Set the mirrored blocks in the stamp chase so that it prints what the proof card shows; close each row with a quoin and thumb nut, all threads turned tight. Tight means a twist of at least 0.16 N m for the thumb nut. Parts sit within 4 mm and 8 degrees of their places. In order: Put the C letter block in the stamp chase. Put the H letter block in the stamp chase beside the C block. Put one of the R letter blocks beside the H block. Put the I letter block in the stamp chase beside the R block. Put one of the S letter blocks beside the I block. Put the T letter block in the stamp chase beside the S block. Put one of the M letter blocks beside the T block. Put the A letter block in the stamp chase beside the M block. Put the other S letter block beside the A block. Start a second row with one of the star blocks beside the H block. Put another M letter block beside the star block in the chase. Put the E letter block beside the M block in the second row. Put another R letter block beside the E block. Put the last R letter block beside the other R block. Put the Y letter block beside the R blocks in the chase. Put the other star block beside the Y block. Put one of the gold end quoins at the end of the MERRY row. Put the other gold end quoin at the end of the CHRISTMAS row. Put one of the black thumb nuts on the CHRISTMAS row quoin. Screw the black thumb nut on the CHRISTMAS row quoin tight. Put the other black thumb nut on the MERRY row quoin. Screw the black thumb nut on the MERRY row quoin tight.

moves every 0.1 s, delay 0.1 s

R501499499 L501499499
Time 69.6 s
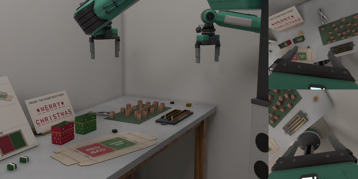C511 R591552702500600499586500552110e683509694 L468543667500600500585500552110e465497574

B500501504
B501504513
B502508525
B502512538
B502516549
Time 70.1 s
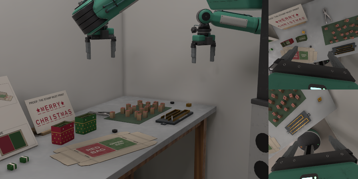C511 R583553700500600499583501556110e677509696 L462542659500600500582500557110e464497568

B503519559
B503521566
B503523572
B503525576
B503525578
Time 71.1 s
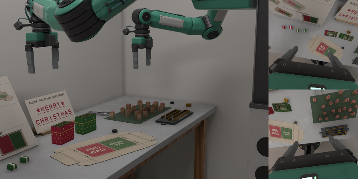C511 R508552657501600500545500589110e594509701 L422543562500600500544500590110e468497486

B502512539
B502508527
B501504514
hold
hold
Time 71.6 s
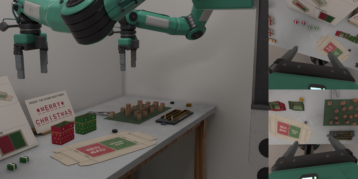C511 R495552644501600500535500594110e573509695 L421543540500600500534500594110e476497466

hold
hold
hold
R501500499 L501500499
R501504500e499505499 L501504500e499505502
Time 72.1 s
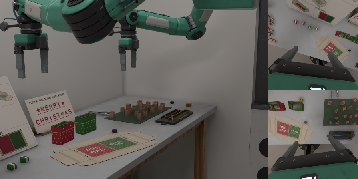C511 R496552644500600500535500594110e573509695 L421543541500600500534500594110e476497466

R501512501e498513500 L502511501e499513502
R501520500e498520500 L502519501e499521502
R501525500e499523499 L501525500e500524502
R501525500e500523498 L500525499e500523502
R501522499e499522499 L501522500e500522502
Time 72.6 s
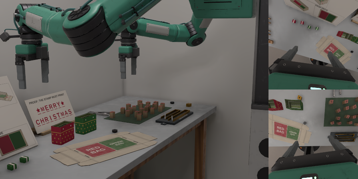C511 R496562645501600500535500594110e573517695 L421552541500600500535500594110e476505466

R501520499e499521499 L501520500e499521502
R501519500e499520500 L501519500e499520502
R501518500e498520500 L501518500e499520502
R501513500e497519501 L501513500e498519502
Re497512501 Le498511501
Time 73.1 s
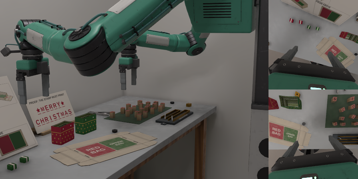C511 R496573644501600500535500594110e573528695 L421563541500600500535500594110e476516466

hold
hold
R502501500
hold
R501500501500501500460 L501500500
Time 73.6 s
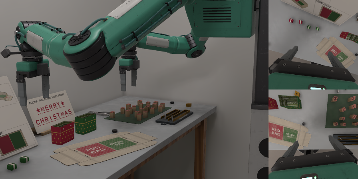C511 R496574644500600500535500594110e573531695 L421564541500600500535500594110e476519466

R500499508500505500460
R500500518501511500460
R500505532501521501460
R499512543500529501462
R499523551500533500500
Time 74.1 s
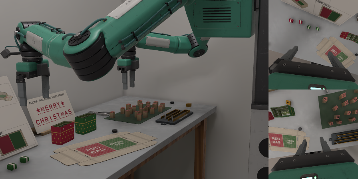C511 R495576654500600500556500583038e576530697 L421564541500600500535500594110e476519466

R498533555500536500500
R498540556500537501500
R498542556500537501500
R498541553500535501500
R499537548501531500500
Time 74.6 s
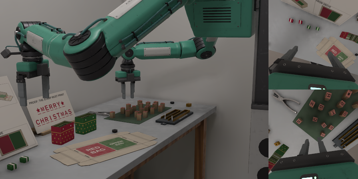C511 R494595684500600499595500530031e586532696 L421564541500600500535500594110e476519466

R499528536501524500500e495504495
R499518523501516501500
R500508511501508501500
hold
R500499499
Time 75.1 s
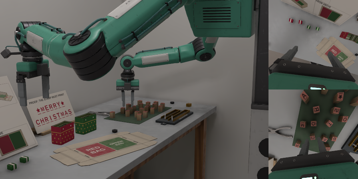C511 R494606698500600500600500498031e585535694 L421564541500600500535500594110e476519466

hold
hold
R500503501
R499508501
R499513501
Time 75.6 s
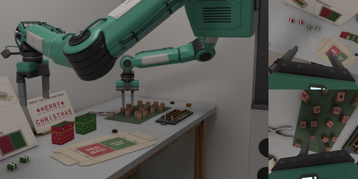C511 R493608698500600500600500498031e585535694 L421564541500600500535500594110e476519466

R499516501
R500514500
R501510499500501500469
R501505499
hold
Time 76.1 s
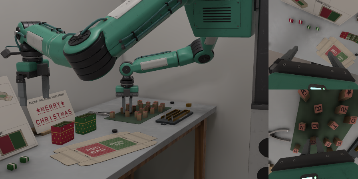C511 R493614699500600500600500498020e583537691 L421564541500600500535500594110e476519466

hold
R501500500
R501496499
R501489499
R501480499
R502474500500499500500
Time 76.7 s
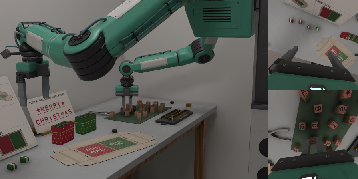C511 R493613699500600500600500498020e584537692 L421564541500600500535500594110e476519466

R507475501500494500500
R513480501500487500500
R524489502500476500500
R533496502500467500500
R539499503500461500500
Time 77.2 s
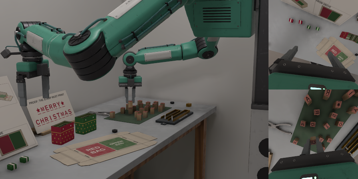C511 R498602699500600501598500518020e590531698 L421564541500600500535500594110e476519466

R542499504500457499500
R543499504499456499500
R543500503499456499500e528466519
R542499503500457500500
R543499504500457500500
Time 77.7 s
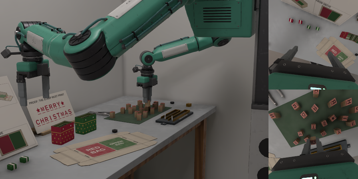C511 R520602701500600500558500582020e608516708 L421564541500600500535500594110e476519466

R543499503500456500500
R542499503500456499500
R542499504500456499500
R542500504500456500500
R542500503500457500500
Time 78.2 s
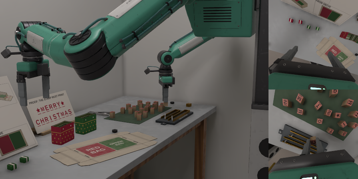C511 R543602703500600500480500598020e620496715 L421564541500600500535500594110e476519466

R542500503500458500500
R538500503500461499500
R533501502500466499500
R522501500500478500500
R511500500500489500500
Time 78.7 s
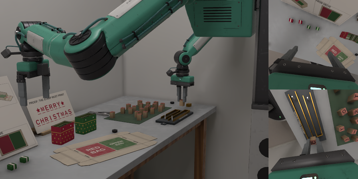C511 R563603705500600500419500559020e625479718 L421564541500600500535500594110e476519466

R505500500500495500500
hold
hold
hold
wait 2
R500498498
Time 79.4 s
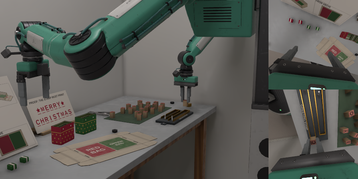C511 R566603705500600500413500550020e625477718 L421564541500600500535500594110e476519466

hold
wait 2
R501500499
R502502500
R503505500
R503507500
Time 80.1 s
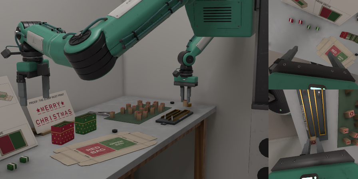C511 R566603705500600500413500550020e625477718 L421564541500600500535500594110e476519466

R502508500
R501508500501501500500
R501509500
R501509499
R501508500
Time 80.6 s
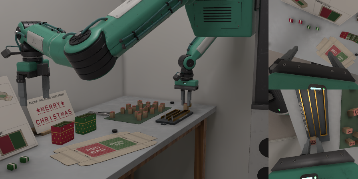C511 R567608706500600500414500551020e625481717 L421564541500600500535500594110e476519466

R501507500
R501506500
R501503499
R501501499
hold
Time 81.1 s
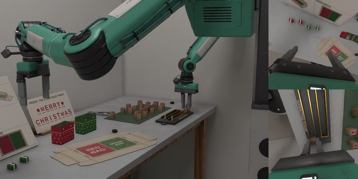C511 R567612706500600500414500551020e625485716 L421564541500600500535500594110e476519466

hold
R501499499
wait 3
R500499500500500500510
R500499500500500500508
hold
R501499499
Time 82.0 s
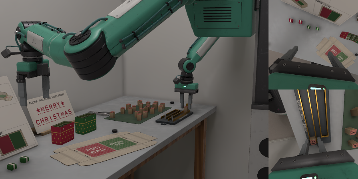C511 R567612706500600500414500551029e625485716 L421564541500600500535500594110e476519466

R501498499
R501495499
R498491500500502500500
R493487504500506500500
R486486511500513500503
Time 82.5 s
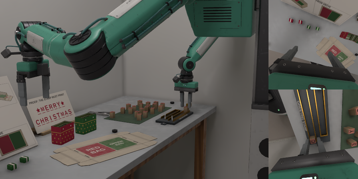C511 R567610707500600500415500553028e625483717 L421564541500600500535500594110e476519466

R476489520500523500500
R468494526500532500500
R462497530500536501500
R459498532500538501500
R459498532500539500500
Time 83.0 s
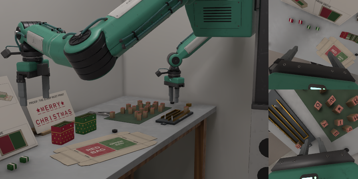C511 R551606720500600500452500588031e622489716 L421564541500600500535500594110e476519466

R459499532500539500500
R460501533501538500500
R461502532501538500500
R462504530501536501500
R468505526501531501500
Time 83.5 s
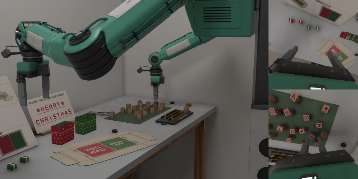C511 R529607738500600499523501597031e609507713 L421564541500600500535500594110e476519466

R477504518501522500500
R486502511501513500500
R494500505501506500500
hold
hold
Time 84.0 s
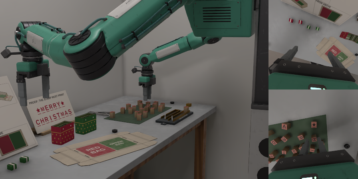C511 R519609745500600500550500586031e597515710 L421564541500600500535500594110e476519466

hold
hold
hold
R502499499
hold
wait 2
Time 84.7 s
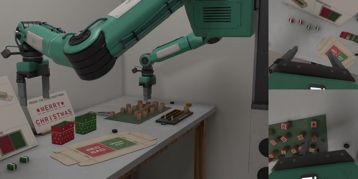C511 R520609745500600500550500587031e597515710 L421564541500600500535500594110e476519466

R501501501
R501505502
R500510501500501500500
R500512500
R501511500
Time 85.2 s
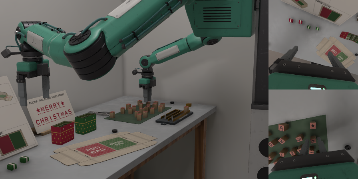C511 R520613746500600500551500586031e596517709 L421564541500600500535500594110e476519466

R501507499500500500469
R501503498
hold
hold
hold
R501495499
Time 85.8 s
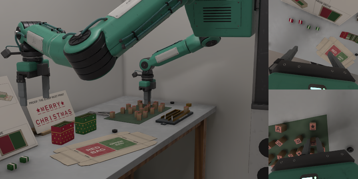C511 R520615746500600500551500586020e594519708 L421564541500600500535500594110e476519466

R501488499
R502479499
R503474497500498500500
R510474490500490501500
R518479481500482500500e525478510
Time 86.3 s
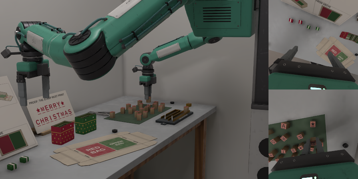C511 R520607745500600500548500588020e598515710 L421564541500600500535500594110e476519466

R528488472500473500500e529475510
R534495466500466500500
R538499461499462500500
R540499460499460499500
R540500459500460500500
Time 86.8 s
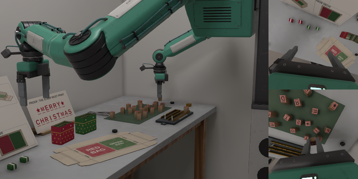C511 R537603729500600500492500600020e614500715 L421564541500600500535500594110e476519466

R539500460500460500500
R540499460500460500500
R539500461500462499500
R534502465500466499500
R527505471499472500500
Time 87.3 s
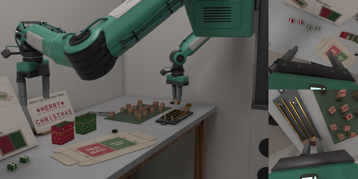C511 R558603708500600501428500569020e624484717 L421564541500600500535500594110e476519466

R518509482499482500500
R510511491500492500500
R503510497500497500500
R501507498
hold
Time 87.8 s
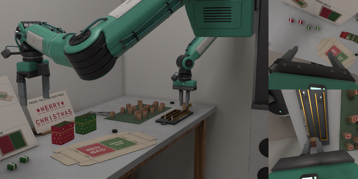C511 R564608701500600500414500550020e625484717 L421564541500600500535500594110e476519466

R501500499
hold
hold
R501500501
R502502502501501500500
R502504502
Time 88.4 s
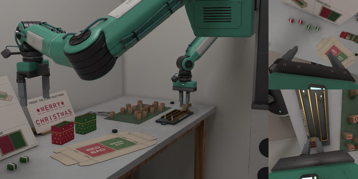C511 R564609701500600500414500551020e625485717 L421564541500600500535500594110e476519466

R502506501
R502507500
R501507499
R501505499
R501502500
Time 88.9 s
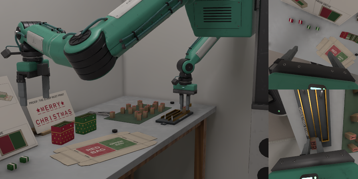C511 R565613702500600500414500551020e625487716 L421564541500600500535500594110e476519466

R501501500
hold
hold
R501499500
hold
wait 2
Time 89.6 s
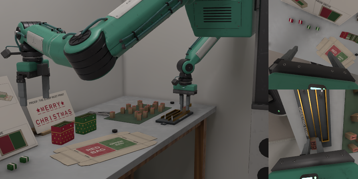C511 R565613702500600500414500551020e625488716 L421564541500600500535500594110e476519466

R500499499500500500510
R500499499500500500508
hold
hold
R501498499
R501494499
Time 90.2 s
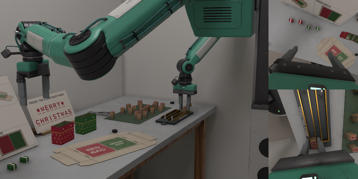C511 R565613702500600500414500551028e625488716 L421564541500600500535500594110e476519466

R498489499500502500500
R492484498500506500500
R483484496500514500503
R469489493500525500500
R458495491500533500500
